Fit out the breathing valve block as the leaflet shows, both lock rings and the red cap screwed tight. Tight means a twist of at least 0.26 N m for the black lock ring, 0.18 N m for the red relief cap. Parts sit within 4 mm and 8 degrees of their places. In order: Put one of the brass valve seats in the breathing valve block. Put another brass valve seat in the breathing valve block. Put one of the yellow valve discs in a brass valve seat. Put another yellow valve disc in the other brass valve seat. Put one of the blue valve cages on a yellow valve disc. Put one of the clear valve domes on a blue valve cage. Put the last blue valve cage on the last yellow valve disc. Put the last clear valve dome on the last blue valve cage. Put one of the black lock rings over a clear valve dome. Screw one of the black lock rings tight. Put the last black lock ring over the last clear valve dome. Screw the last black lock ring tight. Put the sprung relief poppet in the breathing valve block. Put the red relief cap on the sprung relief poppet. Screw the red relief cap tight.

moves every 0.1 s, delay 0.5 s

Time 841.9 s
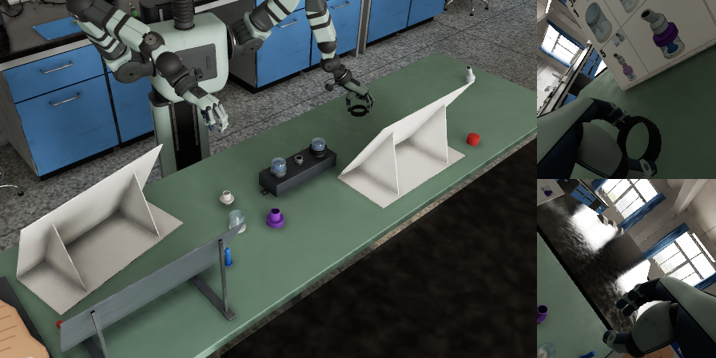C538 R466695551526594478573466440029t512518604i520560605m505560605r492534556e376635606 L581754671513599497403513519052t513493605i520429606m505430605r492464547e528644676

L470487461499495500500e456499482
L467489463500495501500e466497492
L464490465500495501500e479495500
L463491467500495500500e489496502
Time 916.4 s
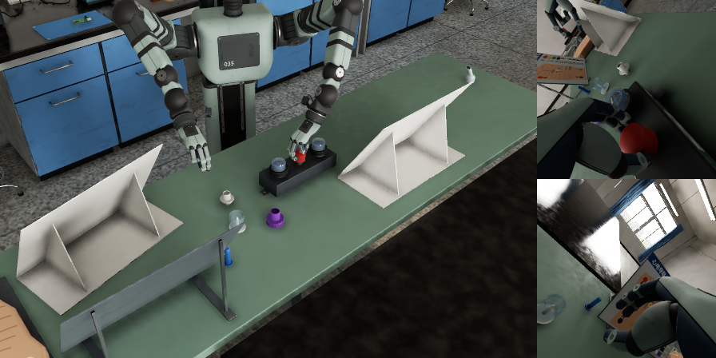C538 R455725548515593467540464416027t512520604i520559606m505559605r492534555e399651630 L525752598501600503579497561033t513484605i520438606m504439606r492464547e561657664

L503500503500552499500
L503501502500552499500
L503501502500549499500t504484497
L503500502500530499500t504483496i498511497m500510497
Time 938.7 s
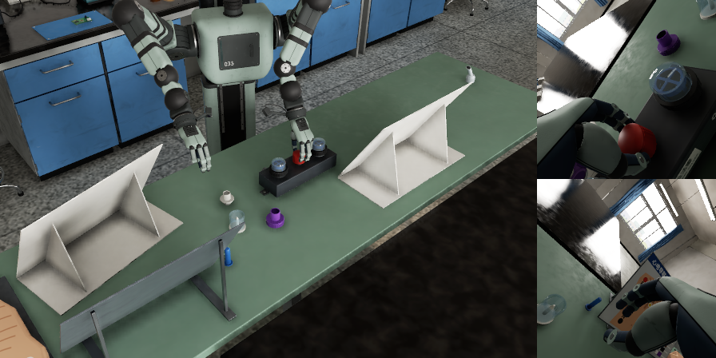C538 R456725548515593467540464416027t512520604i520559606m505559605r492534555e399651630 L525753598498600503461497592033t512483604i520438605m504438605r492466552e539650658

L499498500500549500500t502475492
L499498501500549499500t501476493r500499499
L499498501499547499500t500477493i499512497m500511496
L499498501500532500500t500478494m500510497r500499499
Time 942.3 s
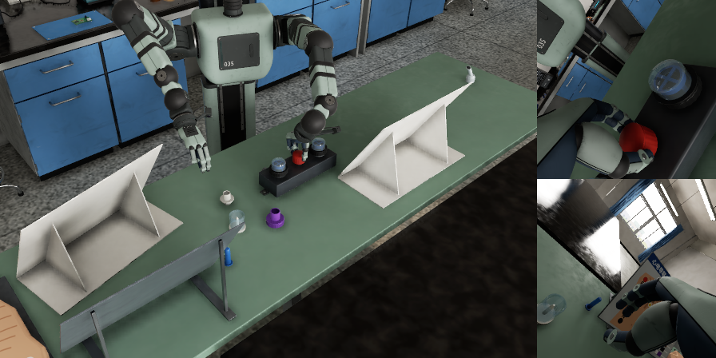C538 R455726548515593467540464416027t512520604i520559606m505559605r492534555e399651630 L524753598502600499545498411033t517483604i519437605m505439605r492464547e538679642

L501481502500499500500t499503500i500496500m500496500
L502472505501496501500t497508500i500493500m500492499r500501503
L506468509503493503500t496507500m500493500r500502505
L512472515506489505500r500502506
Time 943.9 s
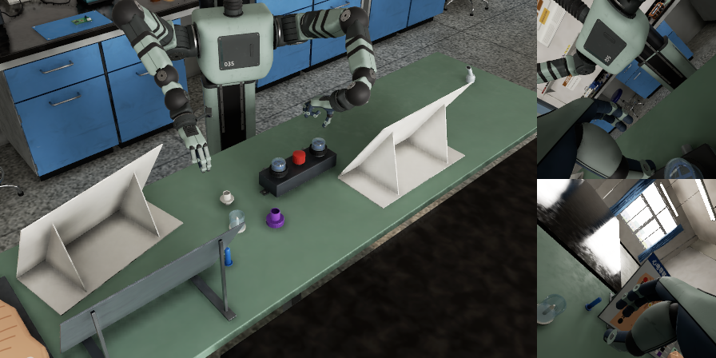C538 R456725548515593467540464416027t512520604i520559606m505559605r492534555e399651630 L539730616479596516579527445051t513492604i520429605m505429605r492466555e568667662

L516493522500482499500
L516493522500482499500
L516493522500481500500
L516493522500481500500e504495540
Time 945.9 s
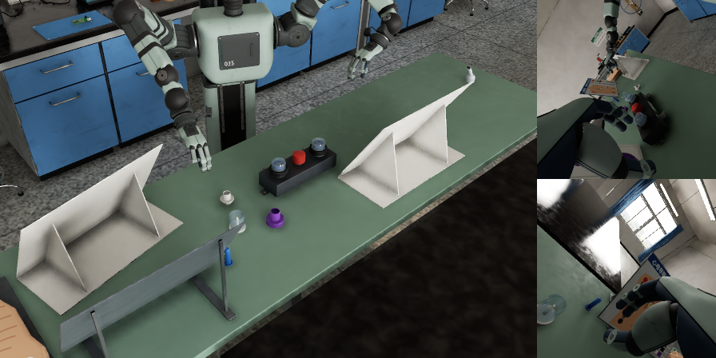C538 R456725548515593467540464416027t512520604i520559606m505559605r492534555e399651630 L574716660482597483570525567051t513492604i520429605m505429605r492466555e562635708

L513495519500482500500e491495499
L513494520500482500500e492495500
L514494519500481500500e493496500
L514494519500481500500e493496500
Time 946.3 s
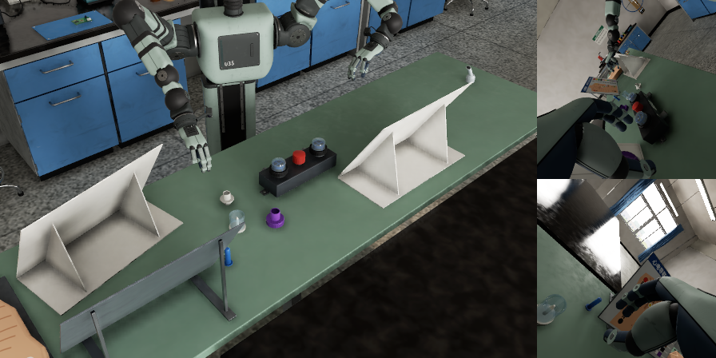C538 R456726548515593467540464416027t512520604i520559606m505559605r492534555e399651630 L574715660482597483570525567051t513492604i520429605m505429605r492466555e562635708

L514495519500482500500e494497500
L514495519500482500500e494497500
L514494520500482500500e494497500
L514494520500481500500e494497500
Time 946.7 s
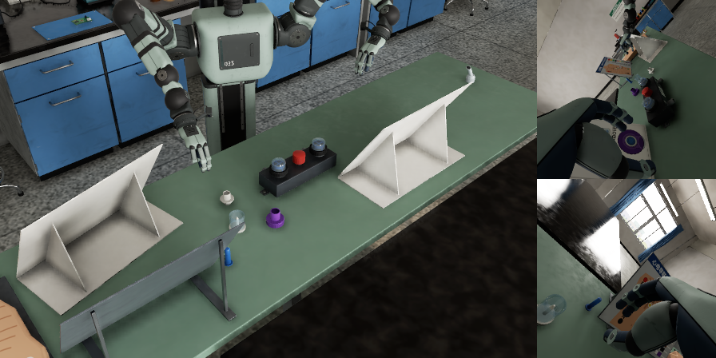C538 R456725548515593467540464416027t512520604i520559606m505559605r492534555e399651630 L580713667487597479551525583051t513492604i520429605m505429605r492466555e558632708

L514494519500481500500e494498499
L514494519500482500500e495498499
L514494520500482500500e495498500
L514494520500481500500e495497500
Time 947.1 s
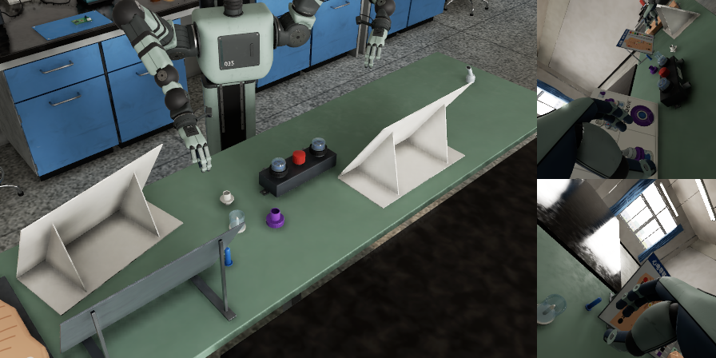C538 R456725548515593467540464416027t512520604i520559606m505559605r492534555e399651630 L587711675494597476525525594051t513492604i520429605m505429605r492466555e555631709

L514494520500481500500e495498499
L514494520499482500500e496498499
L515495520499482500500
L516495521500481499500
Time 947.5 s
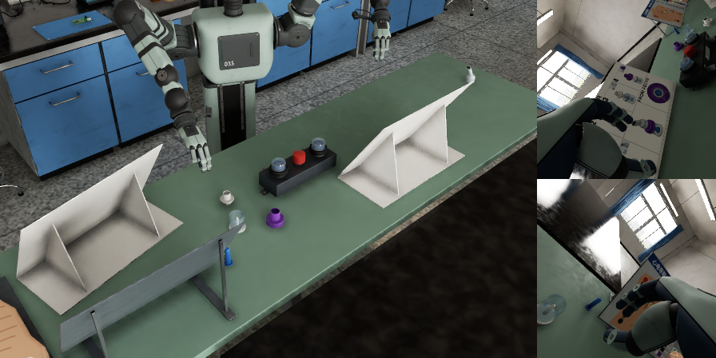C538 R456725548515593467540464416027t512520604i520559606m505559605r492534555e399651630 L594708684501597475497525597051t513492604i520429605m505429605r492466555e552630709

L516495521500481499500
L515494521500481499500
L516494522500481499500
L517495522499482500500
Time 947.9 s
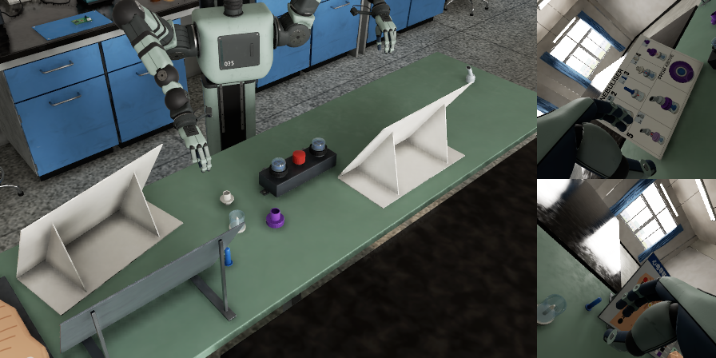C538 R456725548515593467540464416027t512520604i520559606m505559605r492534555e399651630 L601706692508597475469526592051t513492604i520429605m505429605r492466555e550629709

L517496523499482500500
L518497524500481499500
L519498524500481498500e507504488
L519500525500482499500e516508483
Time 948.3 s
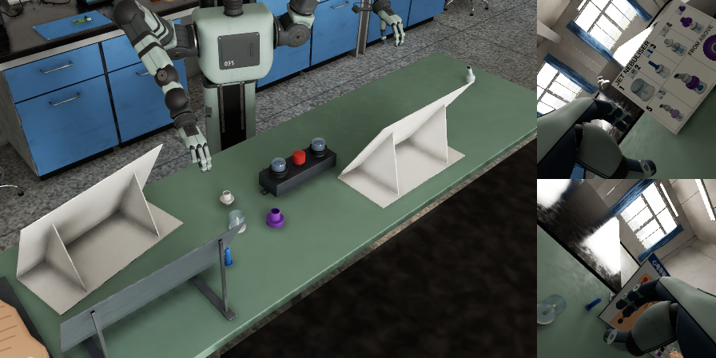C538 R456725548515593467540464416027t512520604i520559606m505559605r492534555e399651630 L608704701516596478444527579051t513492604i520429605m505429605r492466555e548628709

L520503526500482499500e517509486
L520506526500481499500e519510487
L519513526500481499500e525515485
L518522525500481499500e526517487
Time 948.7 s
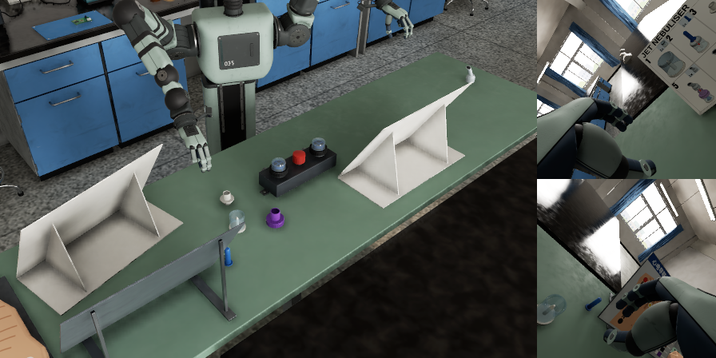C538 R456725548515593467540464416027t512520604i520559606m505559605r492534555e399651630 L617702711522596483425528560051t513492604i520429605m505429605r492466555e548628708

L515533520500481499500e524518488
L509540513500482499500e523520487
L504538507500486499500
L500531503500491499500
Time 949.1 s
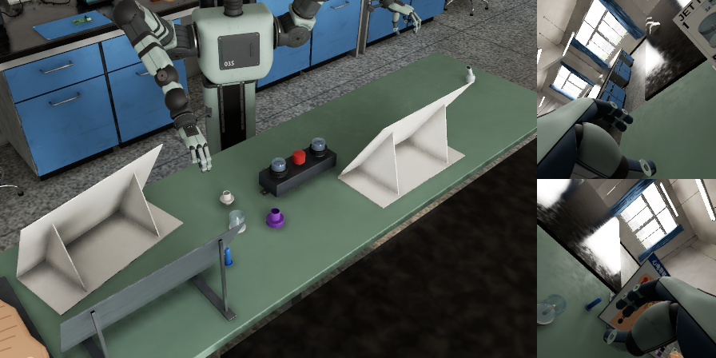C538 R456725548515593467540464416027t512520604i520559606m505559605r492534555e399651630 L626703723527596490411529536051t513492604i520429605m505429605r492466555e555632702

L498518501500495499500
L498506501
hold
hold
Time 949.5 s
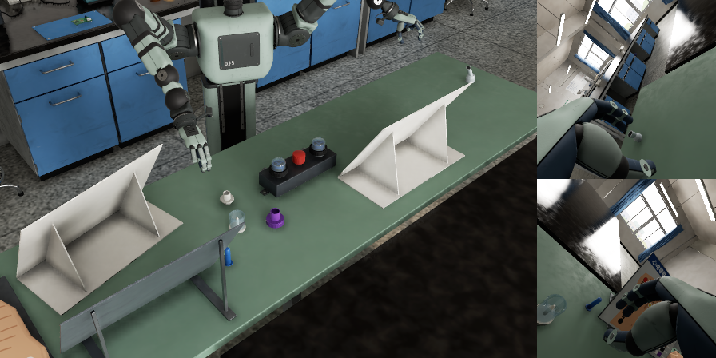C538 R456725548515593467540464416027t512520604i520559606m505559605r492534555e399651630 L633717731530595498405530509051t513492604i520429605m505429605r492466555e566640697

hold
hold
L499499500
L499499499
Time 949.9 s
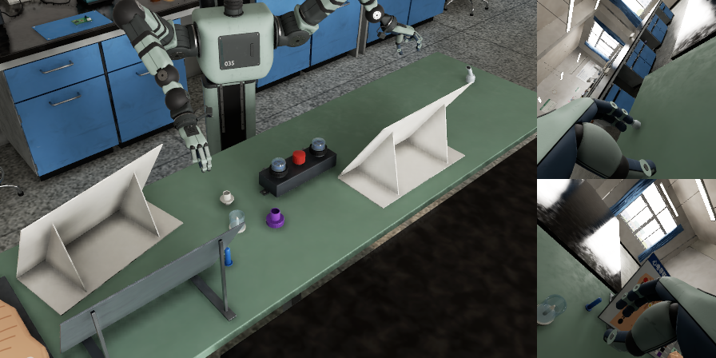C538 R456725548515593467540464416027t512520604i520559606m505559605r492534555e399651630 L633726732531595500405531501051t513492604i520429605m505429605r492466555e570644695

hold
hold
hold
hold
hold
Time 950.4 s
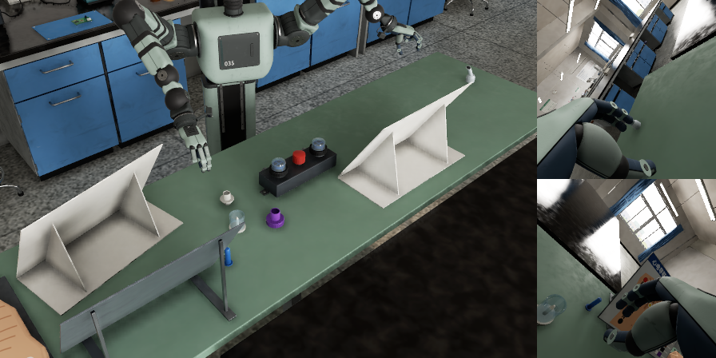C538 R456725548515593467540464416027t512520604i520559606m505559605r492534555e399651630 L633726732531595500405531501051t513492604i520429605m505429605r492466555e570644695

hold
hold
hold
hold
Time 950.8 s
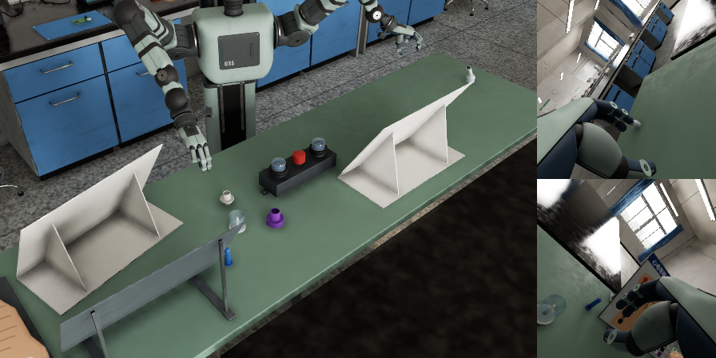C538 R456725548515593467540464416027t512520604i520559606m505559605r492534555e399651630 L633726732531595500405531501051t513492604i520429605m505429605r492466555e570644695

hold
hold
hold
hold
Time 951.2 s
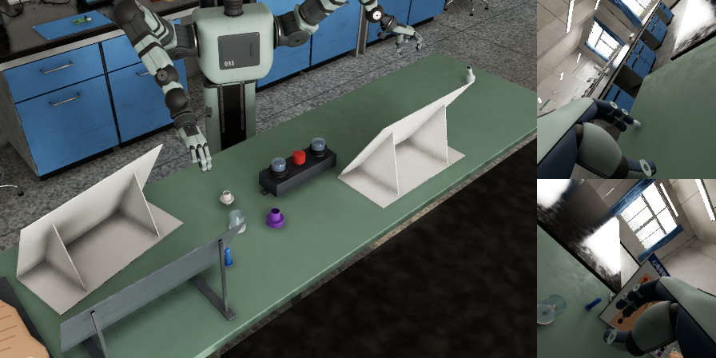C538 R456725548515593467540464416027t512520604i520559606m505559605r492534555e399651630 L633726732531595500405531501051t513492604i520429605m505429605r492466555e570644695

done
